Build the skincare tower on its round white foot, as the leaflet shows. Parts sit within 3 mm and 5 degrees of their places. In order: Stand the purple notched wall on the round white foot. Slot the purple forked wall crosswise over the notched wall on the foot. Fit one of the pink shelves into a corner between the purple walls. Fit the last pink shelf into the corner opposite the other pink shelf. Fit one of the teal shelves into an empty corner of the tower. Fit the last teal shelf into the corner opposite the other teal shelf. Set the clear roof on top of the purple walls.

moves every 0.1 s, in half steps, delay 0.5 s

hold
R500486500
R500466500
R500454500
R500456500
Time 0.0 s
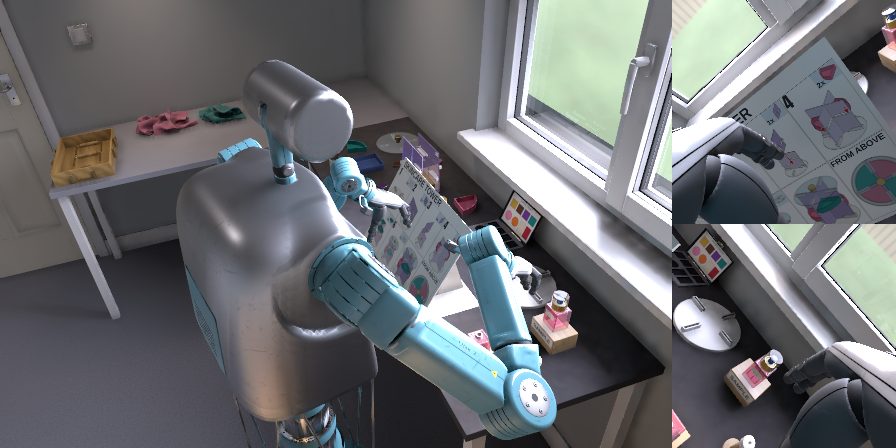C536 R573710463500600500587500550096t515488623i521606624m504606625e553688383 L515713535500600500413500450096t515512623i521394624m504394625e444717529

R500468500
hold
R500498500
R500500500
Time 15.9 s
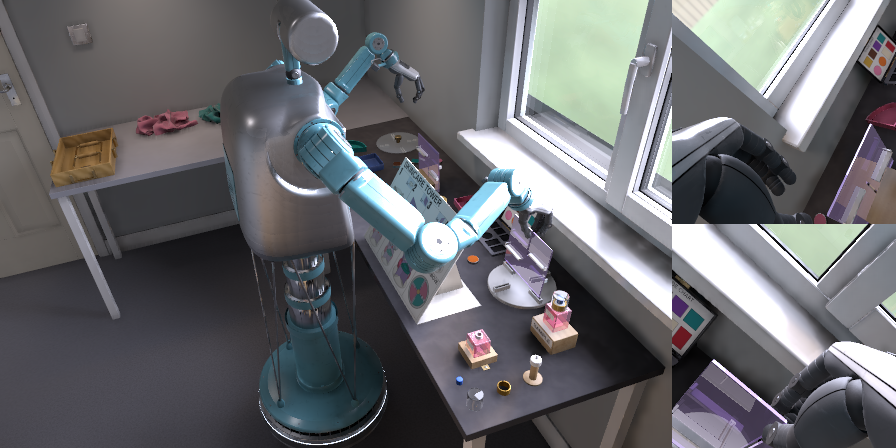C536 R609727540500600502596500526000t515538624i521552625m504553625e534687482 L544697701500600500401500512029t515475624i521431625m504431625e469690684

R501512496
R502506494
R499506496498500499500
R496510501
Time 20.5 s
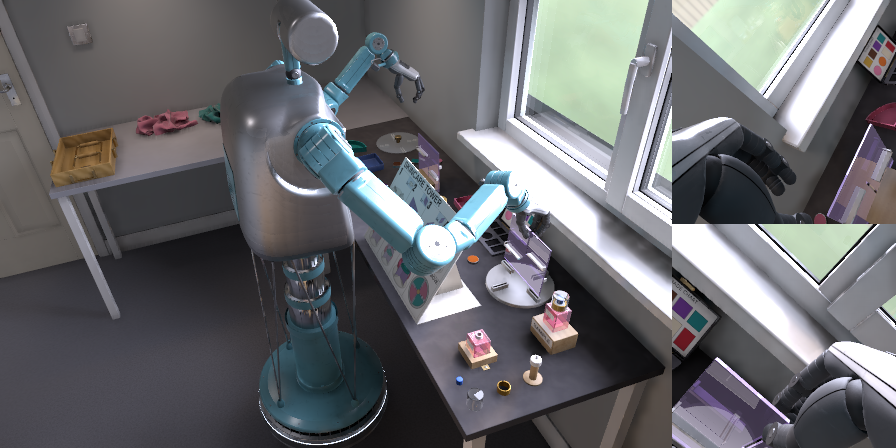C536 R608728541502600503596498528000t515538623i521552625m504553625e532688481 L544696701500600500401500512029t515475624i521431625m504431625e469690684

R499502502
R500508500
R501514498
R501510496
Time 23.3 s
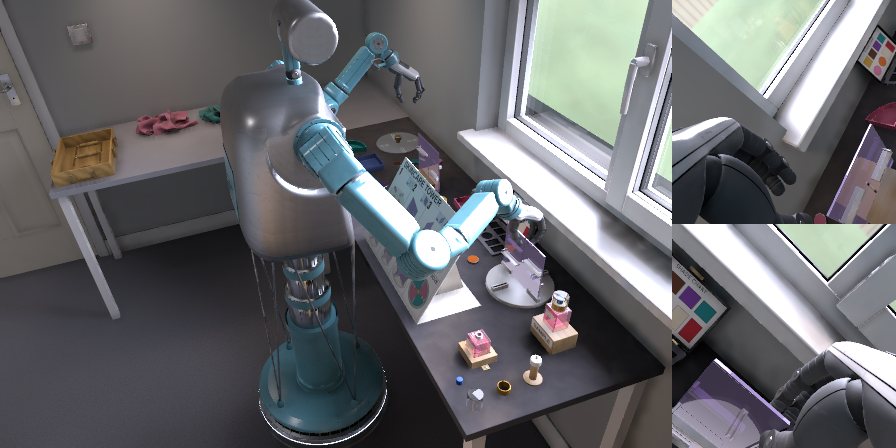C536 R606734542507600501596493528020t515529624i521563626m504564625e530691481 L544697701500600500401500512029t515475624i521431625m504431625e469690684

R500462500
R500466500
R500476500
R500488500
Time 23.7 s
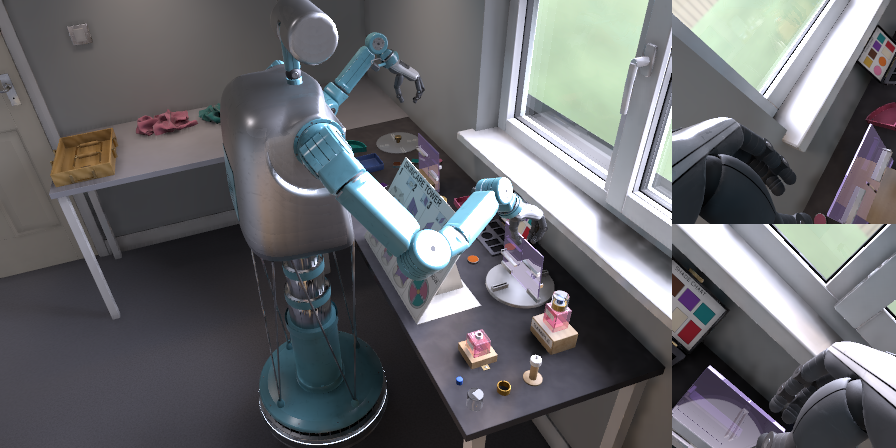C536 R606732542507600501596494528021t515529625i521565626m504565625e530691481 L544697701500600500401500512029t515475624i521431625m504431625e469690684

hold
hold
hold
L503500499
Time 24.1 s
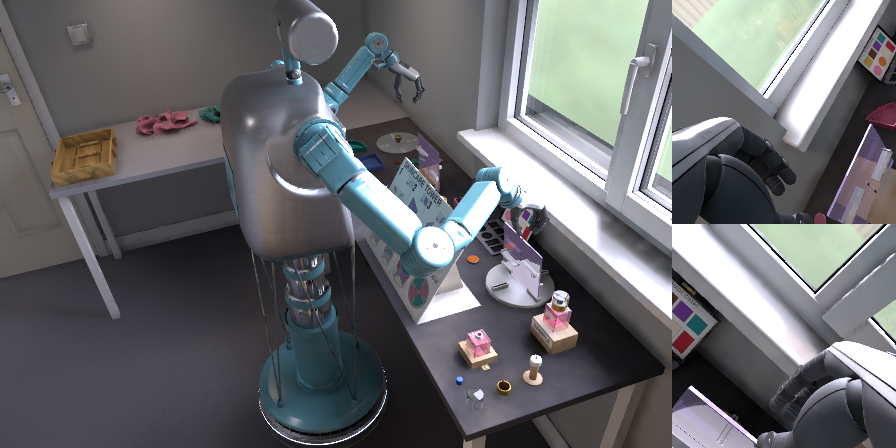C536 R606724542507600501596493528021t515529625i521565626m504565625e531688480 L544697701500600500401500512029t515475624i521431625m504431625e469690684

L508498494500496500500e501496503
L519494487501488503500e501488509
L530490480501480503500e503478516
L538492475501474503500e505474518
L541498471502468501500e504470520
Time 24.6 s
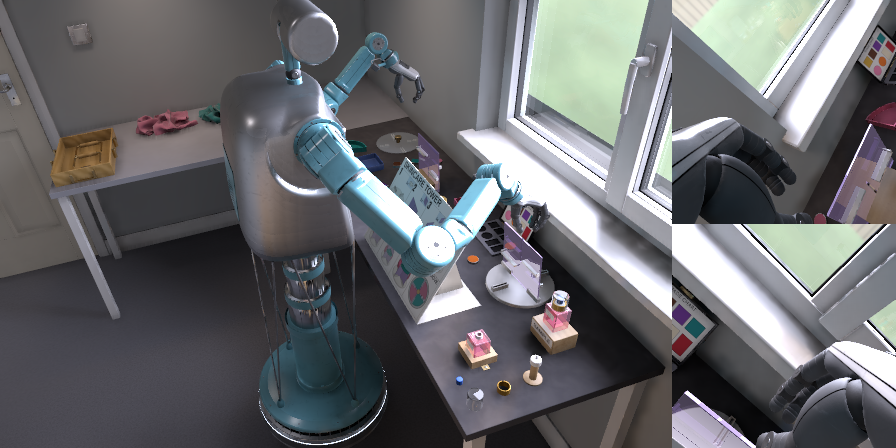C536 R606723542507600501596493528021t515529625i521565626m504565625e532688480 L544697701500600500401500512029t515475624i521431625m504431625e469690684

L540504469500468500500e502470520
L535510471499470497500e500470519
L526514477499472496500e496474518
L518514483499478496500e496480513
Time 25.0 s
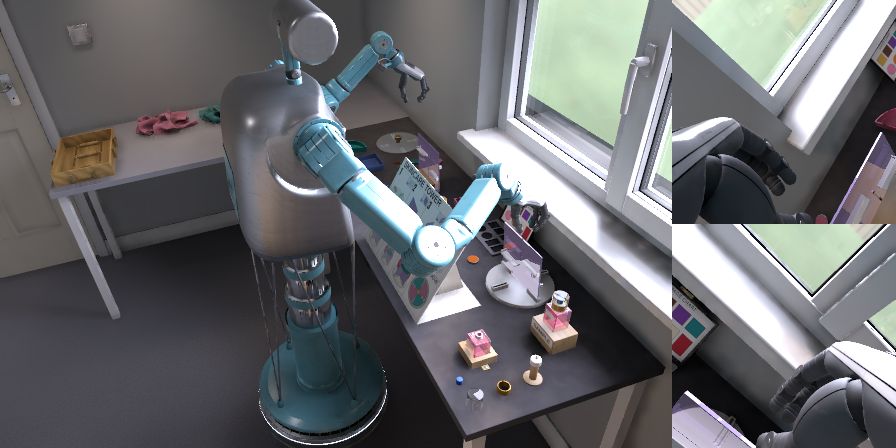C536 R606723542507600501596493528021t515529625i521565626m504565625e532688480 L549695698498600501400498502029t515475624i521431625m504431625e469688686

L510510489497486497500e497486510
hold
hold
L500500500
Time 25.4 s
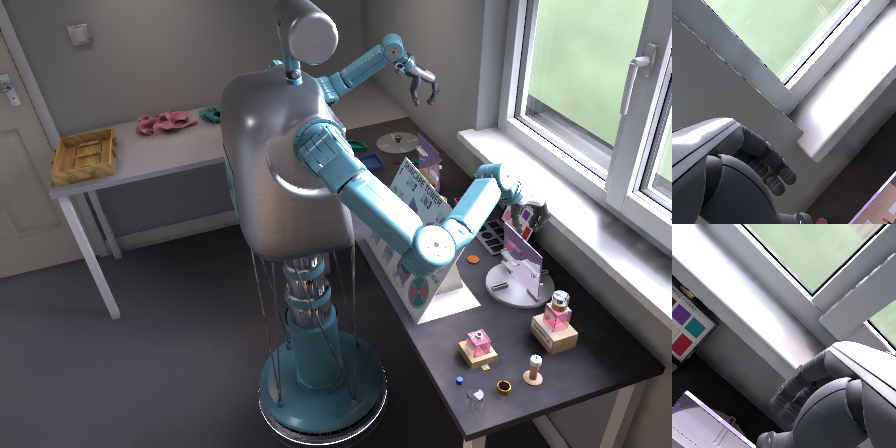C536 R606723542507600501596493528021t515529625i521565626m504565625e532688480 L557696692498600501402499479029t515475624i521431625m504431625e470681690

hold
R501498496 L500504500t500498500i500502500m500503500
R501486485499494502500 L500520500t500496500m500501500
R499470472499486502500 L500540500t501483496i500511498m500505499
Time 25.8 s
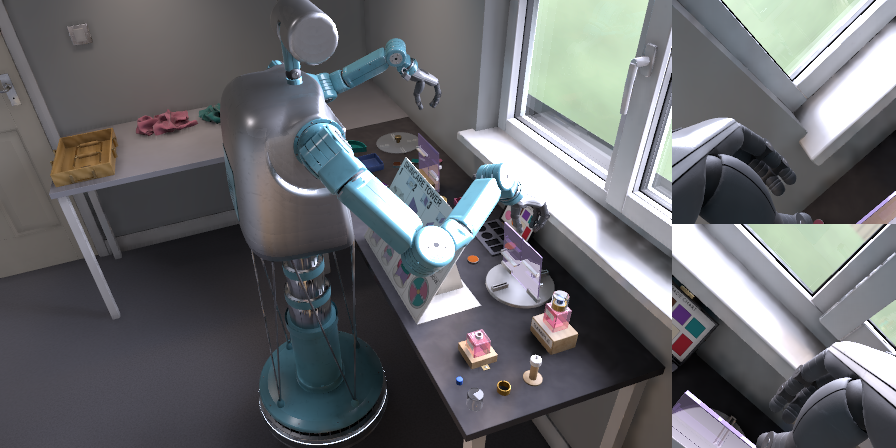C536 R606723542507600501596493528021t515529625i521565626m504565625e532688480 L559698690500600500405500470029t515475624i521431625m504431625e470678692

R497454457499476502500 L500564500t500499500i500501500m500501500
R498442442499470504500 L500578500502498501500t501487497i500509498m500506499
R498432434498466506500 L501584498t499508502i500496501m500499501
R499428432498466506500 L501578498
R497434438498468506500 L500560500
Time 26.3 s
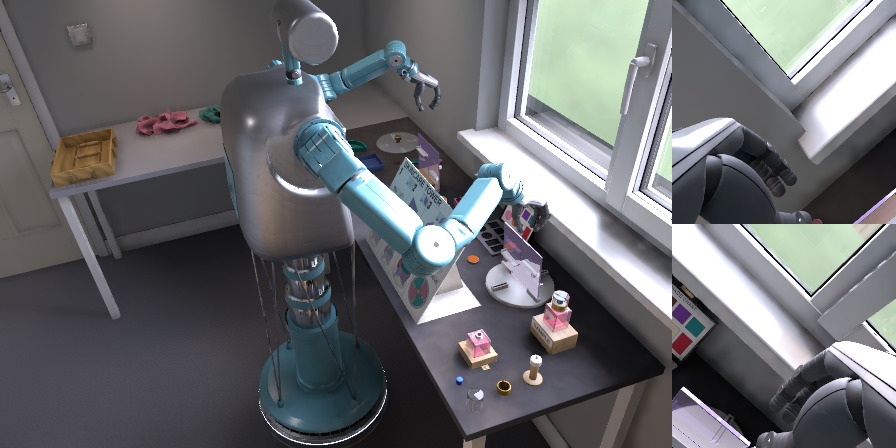C536 R606721540506600501595494531021t515529625i521565626m504565625e532687479 L559701690500600500404500470025t515473624i521432625m504432625e469679692

R497442446499470504500 L497540501t500504501
R499458460499478504500 L498520499
R501472473499486502500
R501486485499492502500 L502500501
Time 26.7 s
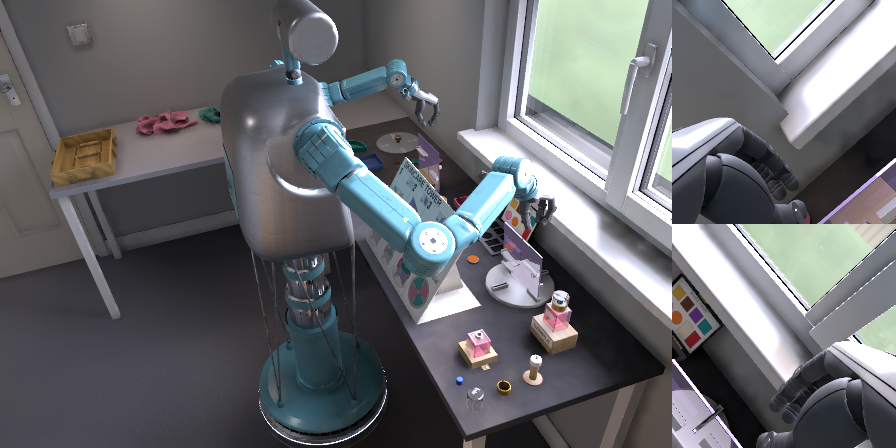C536 R605708527503600500586497551021t515529625i521565626m504565625e531677468 L559718690499600500405500470014t515466623i521437624m504436625e466685690

hold
hold
hold
hold
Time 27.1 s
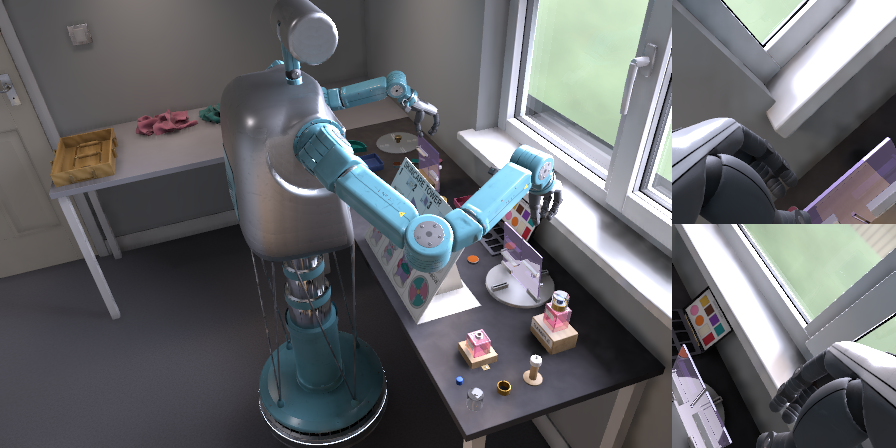C536 R604697517501600500575500567021t515529625i521565626m504565625e530669462 L559725690500600500405500470024t515473624i521434625m504434625e464688688

L500512500t500498500i500502500m500502500
L500526500t500496500i500501500m500501500
L498534499t500498500m500502500
L498534499t500497500i500501500
L500532500t500501500
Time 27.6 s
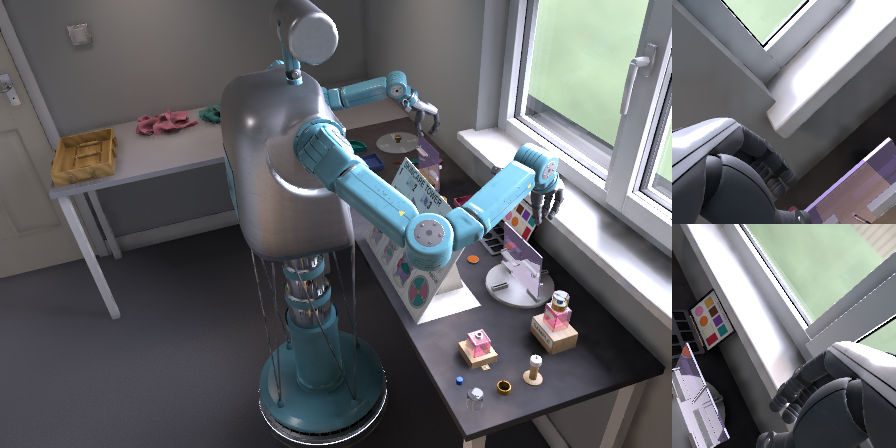C536 R605696516500600500573500568021t515529625i521565626m504565625e530668462 L559725690500600500405500470024t515473624i521434625m504434625e464688688

L500528500
L500516500
hold
L500500500
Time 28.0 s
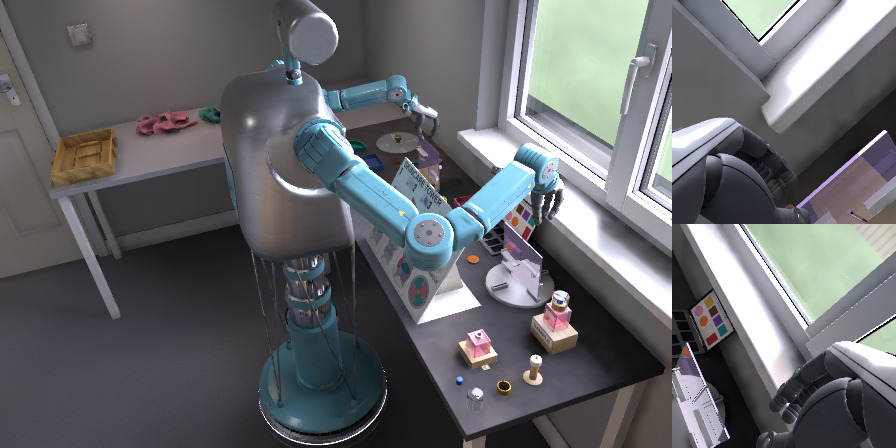C536 R605696516500600500573500568021t515529625i521565626m504565625e530668462 L559729690500600500405500470020t515470624i521435625m504435625e464689687

Lt500497500i500502500m500503500
Lt500495500i500504500m500505500
Lt500495500m500505500
Lt500495500i500504500m500505500
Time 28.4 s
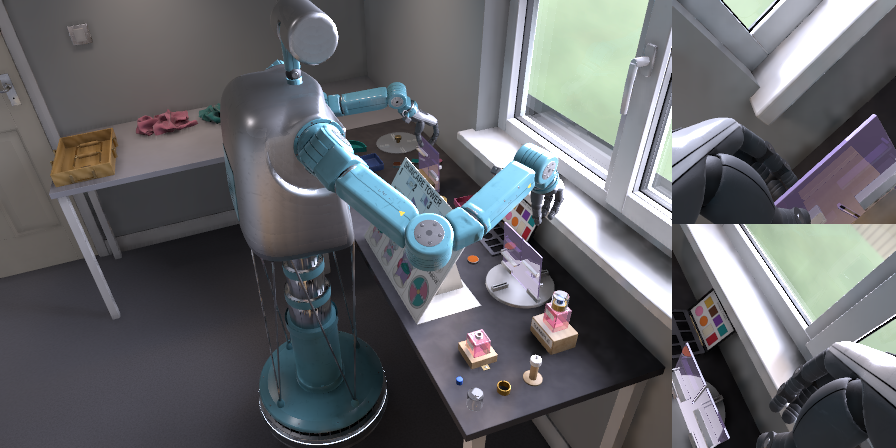C536 R605696516500600500573500568021t515529625i521565626m504565625e530668462 L559735690500600500405500470020t515471624i521436625m504436625e463691686

Lt500495500i500504500m500505500
Lt500495500i500504500m500505500
Lt500495500i500504500m500505500
Lt500495500i500504500m500505500
Lt500500499i500504500m500501499
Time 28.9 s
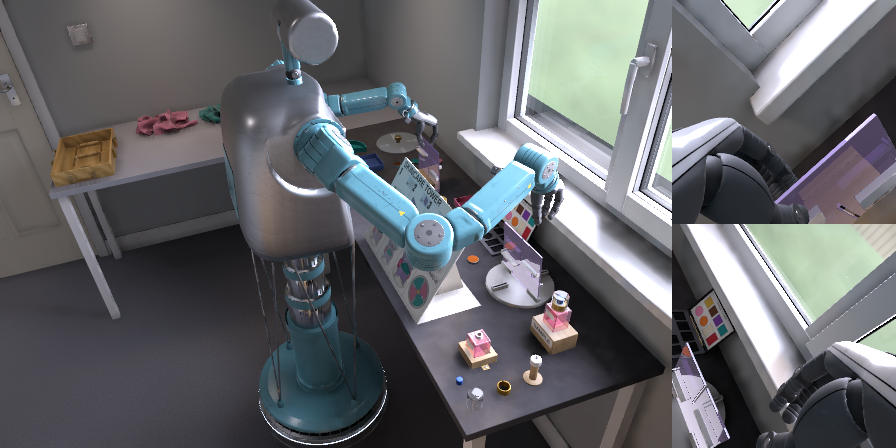C536 R605696516500600500573500568021t515529625i521565626m504565625e530668462 L559735690500600500405500470012t515467624i521439625m504440625e463691686

Lt500500499i500505500m500500499
Lt500495499i500501500m500503499
Lt501489498i500502499m500504499
Lt501484495i499504497m500506498
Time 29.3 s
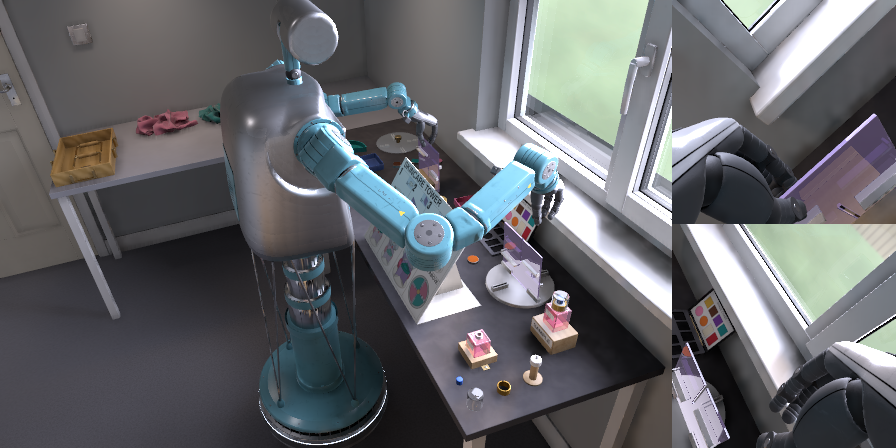C536 R605696516500600500573500568021t515529625i521565626m504565625e530668462 L559735690500600500405500470002t515462625i521444625m504445626e463691686

Lt501484495i499507497m500506497
L500498500t501486495m500507497
L500486500
L500472500
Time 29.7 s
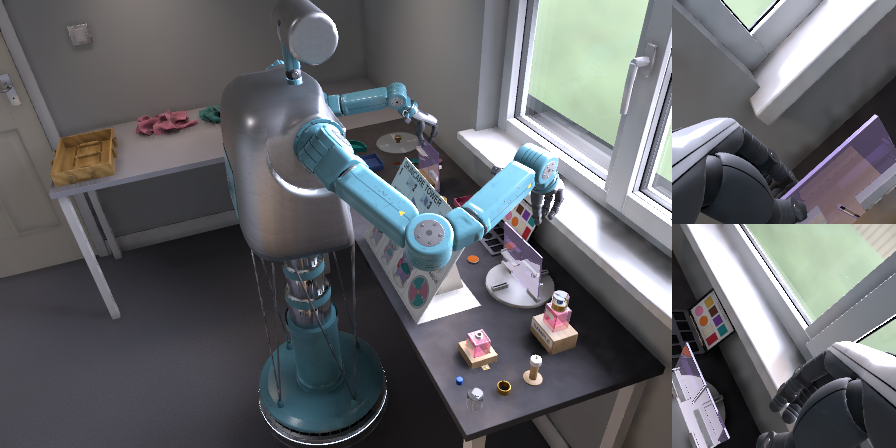C536 R605696516500600500573500568021t515529625i521565626m504565625e530668462 L559735690500600500405500470001t515462625i521446626m504446626e463691686

L502462501
L500458500
L500450500
L500442500
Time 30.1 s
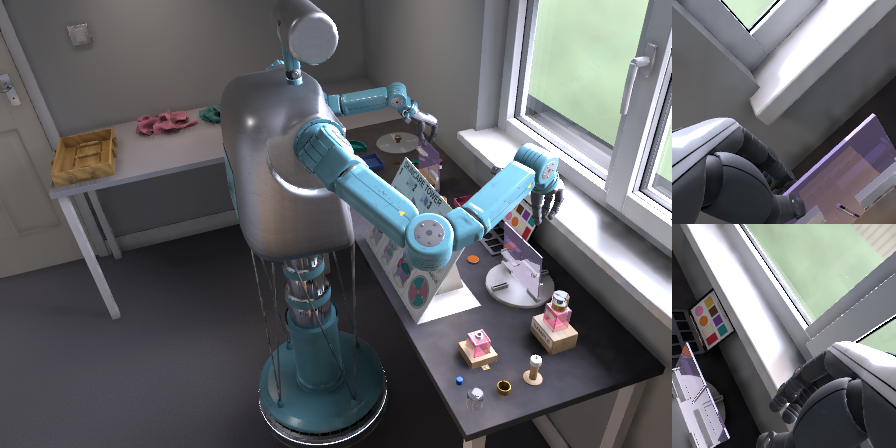C536 R605696516500600500573500568021t515529625i521565626m504565625e530668462 L559735690499600500405500470000t515460625i521446625m503446626e463691686

L500446500
L500456500
L500476500
hold
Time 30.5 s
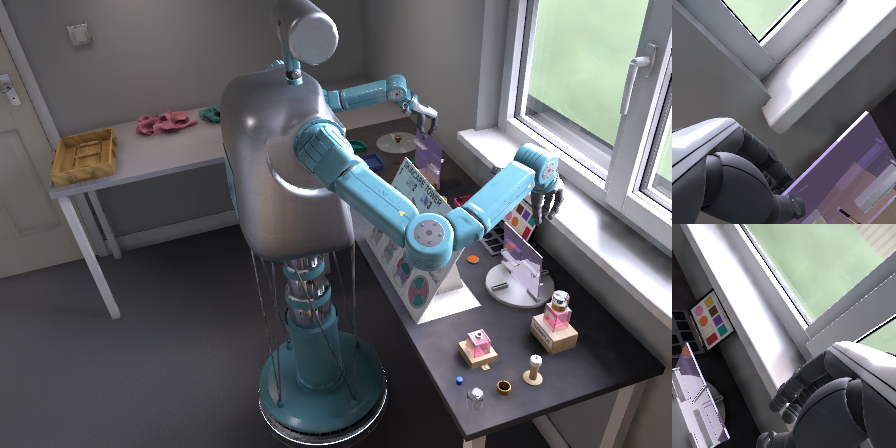C536 R605696516500600500573500568021t515529625i521565626m504565625e530668462 L559727690500600501405500470000t515460625i521445625m503447626e464689687

hold
L500500500
L499496497500502500500
L493486483500510500500
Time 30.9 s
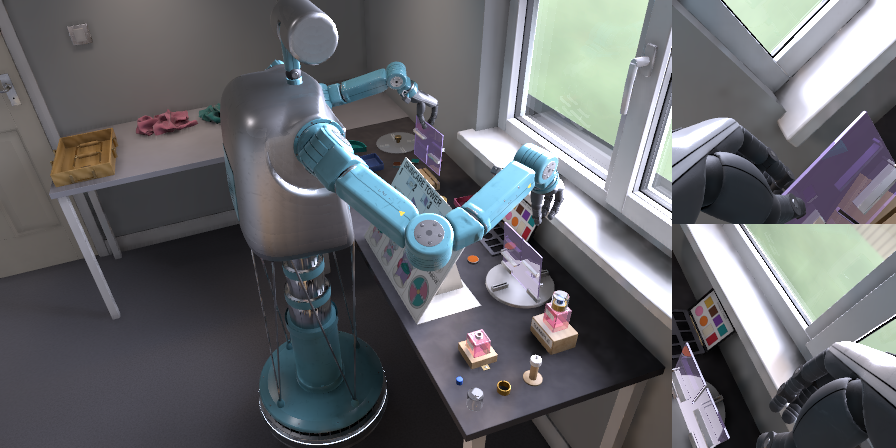C536 R605696516500600500573500568021t515529625i521565626m504565625e530668462 L559716690500600500405500469000t515460625i521445625m503447626e465686689

L486472466500518500500
L478454446500530500500
L470440431500538500500e490476518
L468436424500542500500
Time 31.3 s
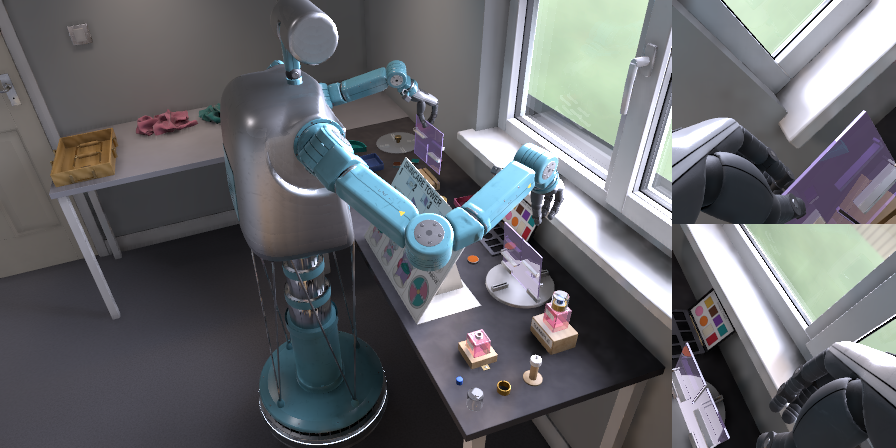C536 R605696516500600500573500568021t515529625i521565626m504565625e530668462 L559716690500600500405500470000t515460625i521445625m503447626e466685689

L469438427500540500500
L477450442500532500500
L485466461497522501500t500487496m501506497
L492484480497512501500
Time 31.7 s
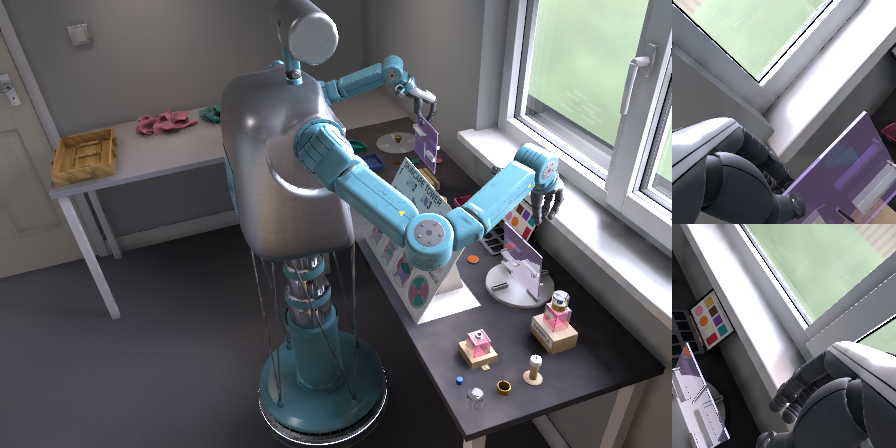C536 R605696516500600500573500568021t515529625i521565626m504565625e530668462 L555709681500600501401500486000t515460625i521445625m503447626e464684691

L498494493
hold
hold
B500499497
